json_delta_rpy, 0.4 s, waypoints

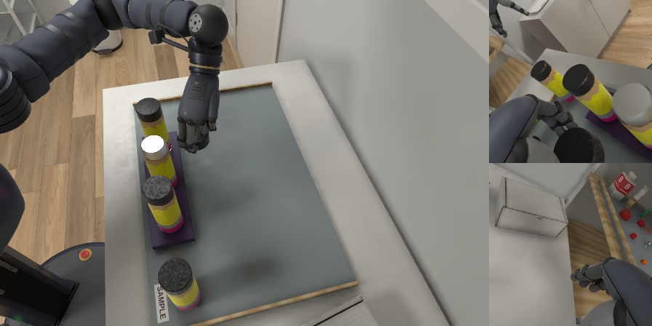R 465 -197 253, 0 0 -100, 100 0 0, 96, tips 15 -12 123, 21 106 124, 4 106 125, -13 107 122, -28 104 102. L 414 325 222, 1 0 -100, 0 100 0, 53, tips 15 -12 124, 24 -81 126, 6 -80 125, -10 -42 56, -22 -42 51. Base. Camera 604 -95 772, -11 56 -83, 98 22 2

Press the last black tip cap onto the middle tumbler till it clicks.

{"right": {"position": {"x": -1.0, "y": -0.6, "z": 0.1}}, "left": {"position": {"x": -76.9, "y": -25.2, "z": 18.1}, "rotation": {"roll": 0.1, "pitch": 0.6, "yaw": 0.2}, "grip": 0.40, "thumb": {"thumb_x": 0.8, "thumb_y": -13.9, "thumb_z": -1.2}, "index": {"index_x": -0.6, "index_y": 6.4, "index_z": -0.4}, "middle": {"middle_x": -0.1, "middle_y": 7.4, "middle_z": -1.3}, "ring": {"ring_x": -0.1, "ring_y": -0.9, "ring_z": -0.4}, "little": {"little_x": 0.4, "little_y": 0.0, "little_z": -0.2}}, "base": {"forward": 0.1, "left": 0.0, "turn_left": 0.0}}
